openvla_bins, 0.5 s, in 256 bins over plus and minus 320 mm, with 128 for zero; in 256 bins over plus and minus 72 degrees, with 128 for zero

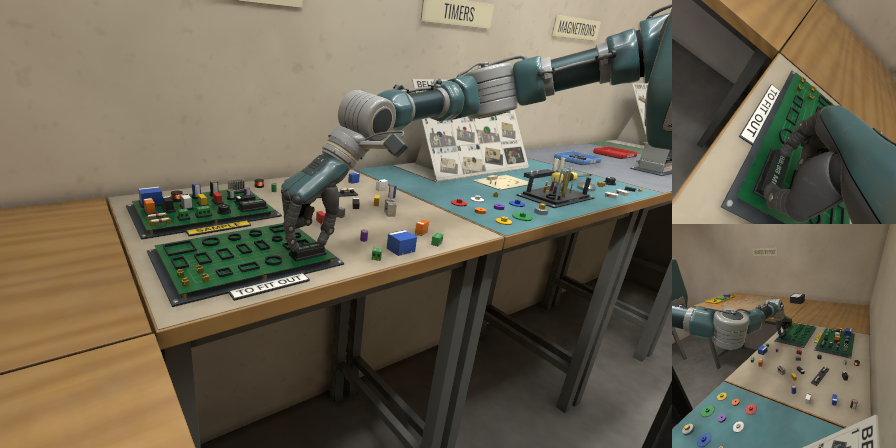R -44 27 685, -7 93 37, -84 14 -52, 21, tips 15 22 124, 15 72 125, 6 44 69, -10 40 62, -21 40 56. Base. Camera 1178, 5 -92 -38

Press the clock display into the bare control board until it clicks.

128 124 125 127 127 129 15 128 126 128 128 130 128 128 128 129 128 128 128 128 128 128 128 128 128
